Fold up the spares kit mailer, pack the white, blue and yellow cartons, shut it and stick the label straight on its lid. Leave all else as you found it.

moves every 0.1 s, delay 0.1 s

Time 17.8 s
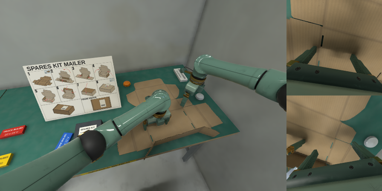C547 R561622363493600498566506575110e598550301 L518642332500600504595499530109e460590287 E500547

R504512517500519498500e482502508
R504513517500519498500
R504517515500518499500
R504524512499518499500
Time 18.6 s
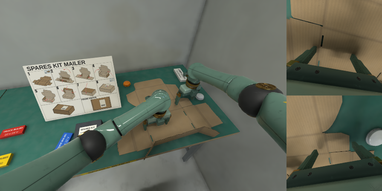C547 R564639372495600499592505538110e580559306 L518642332500600504595499530109e460590287 E500547

R501503501
hold
hold
hold
hold
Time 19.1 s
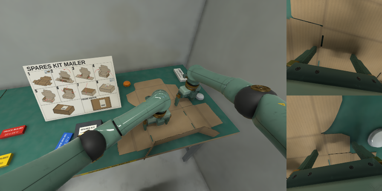C547 R564640372495600499592505538110e578561306 L518642332500600504595499530109e460590287 E500547

R500502502
hold
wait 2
R501502501
R501505501
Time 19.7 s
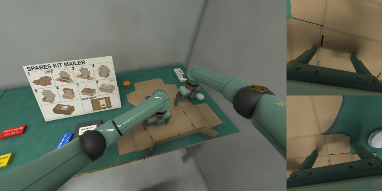C547 R564640373495600499592505538110e577561306 L518642332500600504595499530109e460590287 E500547

R500507501
R500508501
R499507501
R497506500
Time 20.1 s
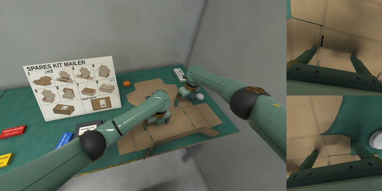C547 R564642373496600499592505538109e575563306 L518642332500600504595499530109e460590287 E500547

R495505499
R492503498 L500513499
R491502498
R493502498
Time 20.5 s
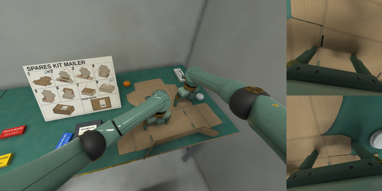C547 R563642373498600500593502538110e575562306 L518642333500600504595499530109e460590287 E500547

L500512499
hold
hold
R498500501503500502500
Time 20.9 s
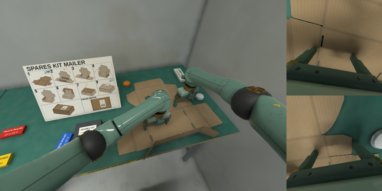C547 R563642372498600500593502538110e576562306 L518642332500600503595499530109e460591287 E500547

R495499500507500504500
R495498499511500506500
R494498499514500507500
R494497500515503508500
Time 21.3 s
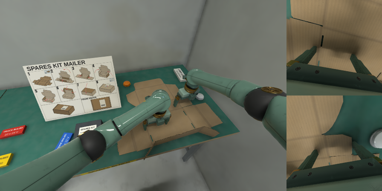C547 R563642373495599510593501538110e586561304 L518642332500600504595499530109e460591287 E500547

R493496501512506509500
R493494502505509510500
R493491502498510512500
R493488501492507514500
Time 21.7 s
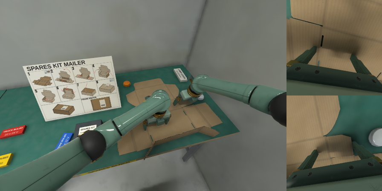C547 R562640374487595528595504531110e598560299 L518642332500600504595499530110e460590287 E500547

R494487500490503516500
R494486499492501518500
R494486498494499519500
R494487497496498518500
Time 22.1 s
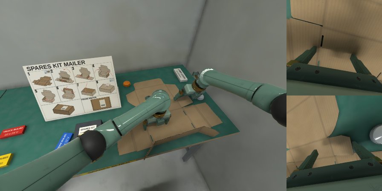C547 R561634374469593520594526523110e599560298 L518642332500600503595499530110e460590287 E500547

R494488498497497516500
R493490497497496510500
R491492496497494503500
R488496496497493496500 L499512499
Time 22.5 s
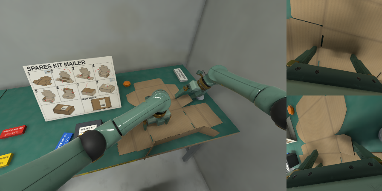C547 R559628373450585513585546526110e599562297 L518642332500600504595499530110e460590287 E500547

R488500496497493490466
R493504499498494485500
R499507502500495483460e486488512
R505510507501498482466
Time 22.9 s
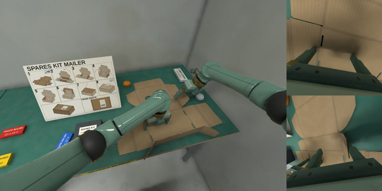C547 R555627371460591506587536532076e595559300 L518642333500600504595499530110e460590287 E500547

R507511509502499481463
R505509509499501482500
R502504508496503484494
R500501507495504487500
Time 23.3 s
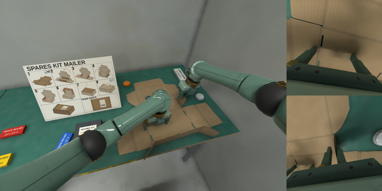C547 R557631373485599506593512534016e587556305 L518642333500600504595499530110e460590287 E500547

R499501505495503490500
R500501503497501494500
hold
R501501501
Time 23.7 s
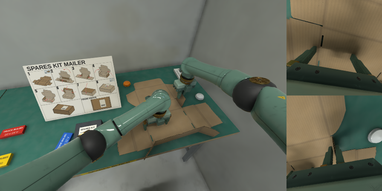C547 R556631375499600500595501530010e574556308 L518642332500600503595499530110e460590287 E500547

hold
hold
hold
R501501501500501500497
hold
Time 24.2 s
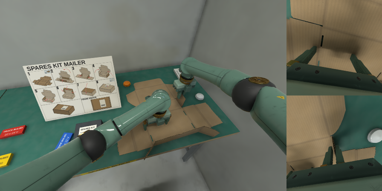C547 R556631375500600500595500530010e574556308 L518642332500600504595499530110e460590287 E500547

R500501501500500500497
hold
hold
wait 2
R501501502500500500504
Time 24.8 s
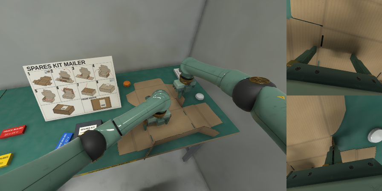C547 R556631375500600500595500530002e574556308 L518642332500600504595499530110e460590287 E500547

hold
hold
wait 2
R504498499506500501500
R505494496512500503500
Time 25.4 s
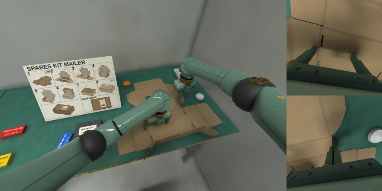C547 R556631375499600500595501530002e574556308 L518642333500600504595499530110e460590287 E500547

R507492492516500505500
R507492489517500505500
R507492483513500504500
R508493476
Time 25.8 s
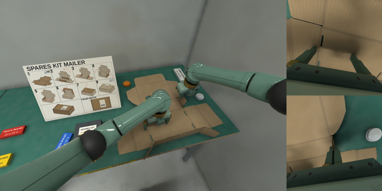C547 R558629372493597522596500529003e596552302 L518642332500600503596499529110e460590287 E500547

R508497471500499500500e525490485
R508502468498499499504
R507506473
R504506484497499500500
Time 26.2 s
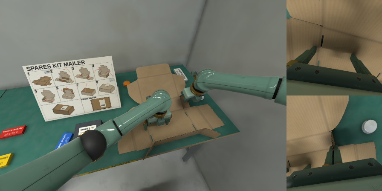C547 R561626362492595529596499529003e609548294 L519642332500600503596499527110e460590287 E500547

hold
hold
L496513500
hold
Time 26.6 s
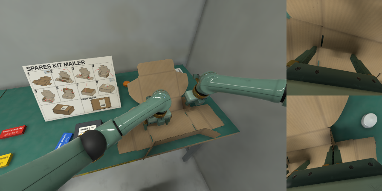C547 R562627359491596528596500529003e611548293 L518642332500600503596499527110e460590287 E500547

hold
R505509488499501499500
R510514479499502499500
R511520474498502499500
R510524475
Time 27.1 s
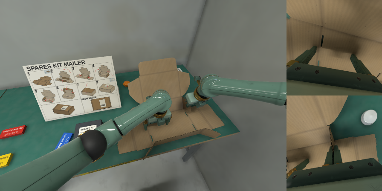C547 R564629355491595529596501527003e614549290 L519642332500600503596499527110e461590287 E500547

R509528477
R508528481
R506520488
hold
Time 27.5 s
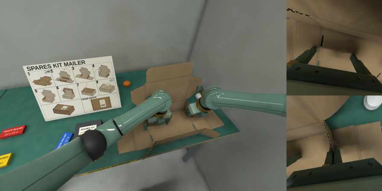C547 R566637346491595529596501527003e617552286 L519642332500600503596499527110e461590287 E500547

hold
R503504498498501499490 L496510500
R502504499 L497508500
R504504499 L499508500
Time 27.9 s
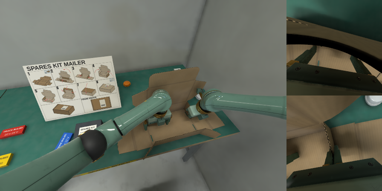C547 R566639346492596528596500527002e617553286 L519642332500600503596499528110e461590287 E500547

R507504500 L502507501
R512504501 L506508502
R516504503 L512508503
R518504504 L515508504
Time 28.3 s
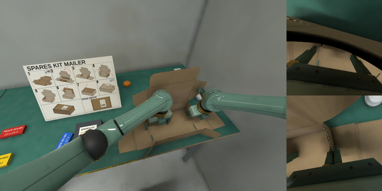C547 R568639346492596528596500528002e618553285 L520642333500600503596499528110e462589287 E500547

R519504505 L516508504
R519504506 L516508504
R500501501500500500500 L501501502500500500500
R495501499
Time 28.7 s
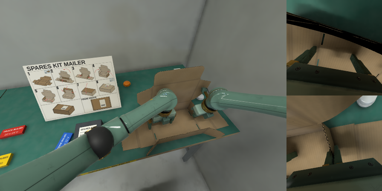C547 R573639347491596527596501528004e619552284 L524642334500600503596499529110e467586288 E500547

L500501501
hold
hold
L500497500
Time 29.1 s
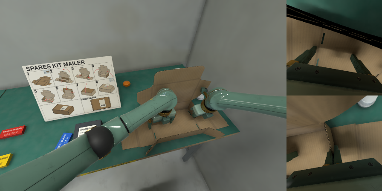C547 R572639346492596527596500528002e619552284 L524642334500600503596499529110e466586288 E500547

R500500500 L499494500
R501500501 L500491500
R503500502 L500492500
R505500503 L503494501
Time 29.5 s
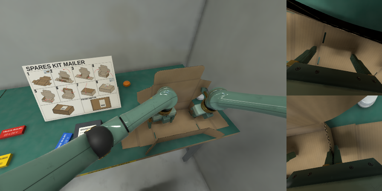C547 R572638347492596527596500528002e619552284 L524639334500600503596499529110e466586288 E500547

R507500504 L504497503
R508500504 L505498504
R508500504 L505498503
R507500504 L505497503
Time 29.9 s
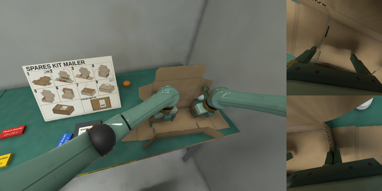C547 R575638348492596527596500528002e619552283 L526638335499600503596500529110e468584288 E500547

R507500504 L505498504
R505500503 L505498504
R503500502 L505498504
L503498502
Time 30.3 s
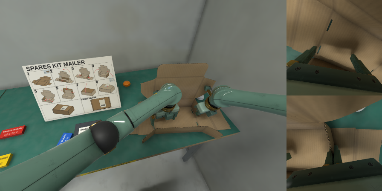C547 R578638350492596527596500528002e619552283 L528637337499600503596500529110e471581289 E500547

hold
R500500500
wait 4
R499499499
hold
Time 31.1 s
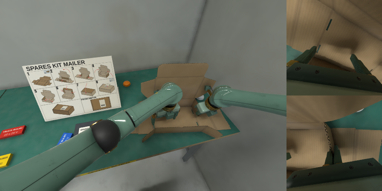C547 R578638350492596527596500528002e619552283 L528637337499600503596500529110e472580290 E500547

hold
hold
L497503492499508500460
L494507484498515500460
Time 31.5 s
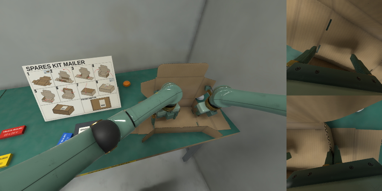C547 R578638349492596527596500528002e619552283 L528637337499600503596500528109e472580289 E500547

L493509479498517500464
L494507479498515500500
L496505480
L499504481
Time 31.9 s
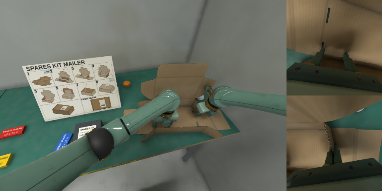C547 R578638350492596527596500528002e619552283 L526640328500600501600500506060e467587287 E500547

L502502486500498501500
L505500490500497501500
L508499491499495500500
L509500490499494500500
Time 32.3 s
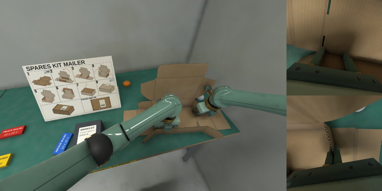C547 R578638349492596527596500528002e619552283 L527641323499600501600500509060e466590284 E500547

L509500490500494500500
L510500489500493500500
L511500489500493500500
L510500490500494500500
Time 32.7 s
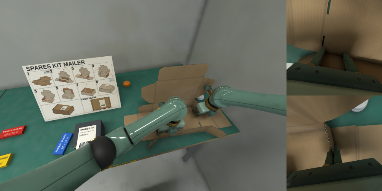C547 R578638349492596527596500528002e619552283 L531641319500600500598500518060e469591282 E500547

L509499492500495500500e504498500
L507499494500496500500e502496503
L503500497
L501500499500499500500
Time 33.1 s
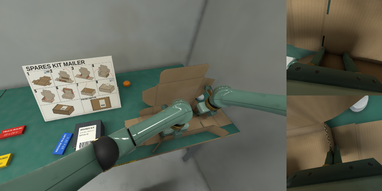C547 R578638349492596527596500528002e619552283 L534641316499600500597501525060e471590281 E500547

hold
hold
R500500500 L500499499
R500502500
R500505500
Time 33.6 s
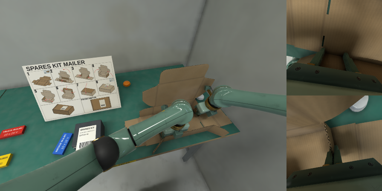C547 R578638350492596527596500528002e619552283 L535641316499600500597501525060e471590281 E500547

R500507499
R500508499
hold
R500509499
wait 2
L491489512
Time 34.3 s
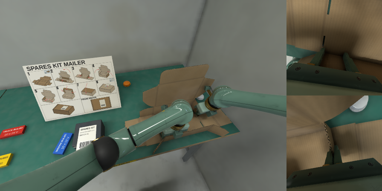C547 R578639350492596527596500528002e619553283 L535641316499600500597501525060e471590282 E500547

R500510499 L481478523500500498500
L474475524503500493500
L471479518506500487500
L470481515508500483500
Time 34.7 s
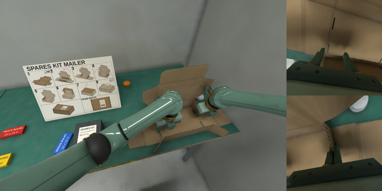C547 R578639350492596528596500528002e619553283 L527633324506600504597493525060e465591285 E500547

L472483513508500484500e449515497
L482489509505500490500e458499508
L493496504502500496500e468482521
Le475472528
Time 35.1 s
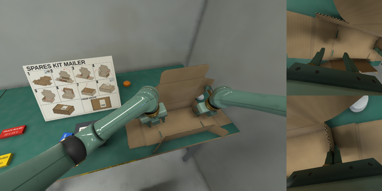C547 R578639350492596528596500528002e620553283 L517627328525596513593473523060e445596285 E500547

Le479468529
L500500501e483466527
Le487463525
Le490462523
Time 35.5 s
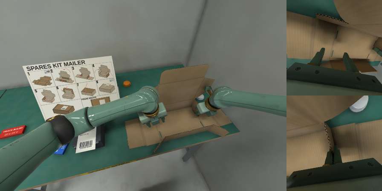C547 R578639350492596528596500528002e620553283 L517627328525596514593473523060e436583296 E500547

L499500502499500500460e492461520
L490494506502500494460e477475510
L478486511505500487460e456493496
L471484513507500483478e445505484
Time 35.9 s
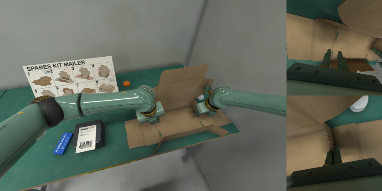C547 R578639350492596528596500528002e619552283 L514625329530594516592467522020e430569304 E500547

L471486515506500482500
L472489515505501481500
L472492517504501480500
L476497527502501483500
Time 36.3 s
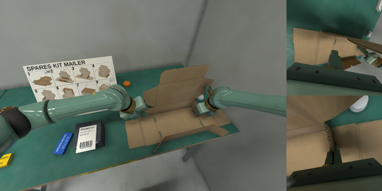C547 R578639350492596528596500528002e619553283 L502619335553581523580443518000e408572295 E500547

L481503539500502486500
L491512544498502490500
L498521542499501494500
L507526522503499498500
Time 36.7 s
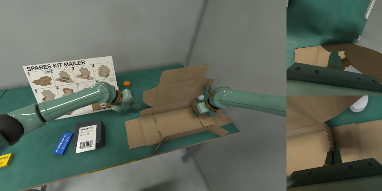C547 R578639350492596528596500528002e620553283 L496622350568571521569429516000e403574291 E500547

L512527496507497501500
L514520478511495505500
L513511471514493507500
L512503475514493510500
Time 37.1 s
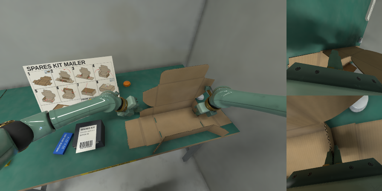C547 R578639350492596528596500528002e620553283 L500631348564570532570430511000e407580289 E500547

L513501481511493513500
L514501487508493516500
L514501489507493518500
L516501492503494518500
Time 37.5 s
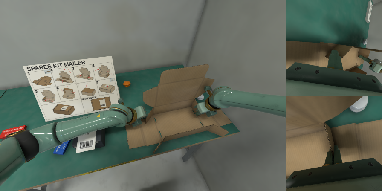C547 R578639350492596528596500528002e619553283 L505631340546574549582443509000e411588285 E500547

L518501494499495519500
L521501496496496519500
L523501498494496519500
L526501503493496519500
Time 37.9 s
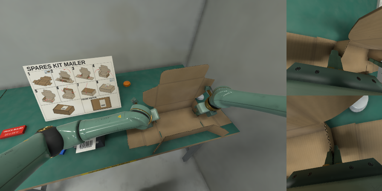C547 R578639350492596528596500528002e619553283 L512631338522584550593466516000e428590290 E500547

L529500508492496518500
L531501516492497517500e567477511
R499509498 L531501525495497516500e569467509
R500510498 L520499528498498512500e555469505
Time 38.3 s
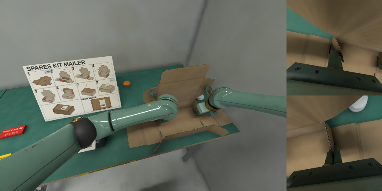C547 R578639350492596528596500527002e619553283 L523632342497591541597492524000e453584294 E500547

L511497525500499507500
L505498516
L502498505
L498490487497501498500
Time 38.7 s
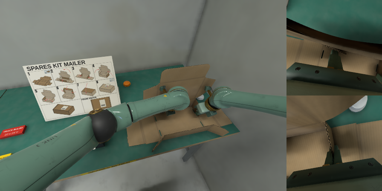C547 R578639350492596528596500526002e619553283 L527631350488591541597502526000e470574295 E500547

L492479468494501495500
L487469460490501494500e464513505
L485465462487501494500e470505506
L490474476489501496500e482500505
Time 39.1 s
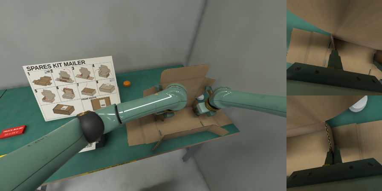C547 R578639350492596528596500526002e620553283 L524621338495595532597497525000e460578297 E500547

L495489490
R500511498
hold
L501501501499500500500
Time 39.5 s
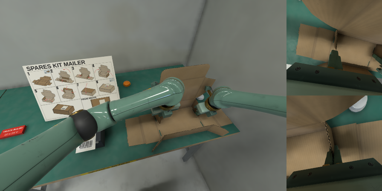C547 R578639350492596528596500526002e619553283 L521617333498597525597496524000e455579298 E500547

hold
L502501493497500500500
R499510498 L504500472493501500500
L505500453490502500500
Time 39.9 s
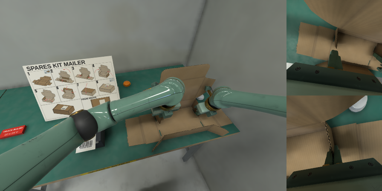C547 R578639350492596528596500526002e619553283 L522617331498597522597496524000e455579298 E500547

L505501446489502500500
L504503446490501500500e496496503
L503508448492501500500e497496503
L502518456495500501500e500505496
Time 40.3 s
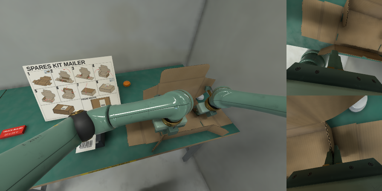C547 R578639350492596528596500526002e619553283 L524617308499600510597499522000e454579298 E500547

L501535472500500502500e502521485
L497544488504500503500e498528480
L486539500507500503500
L476527510510500502500
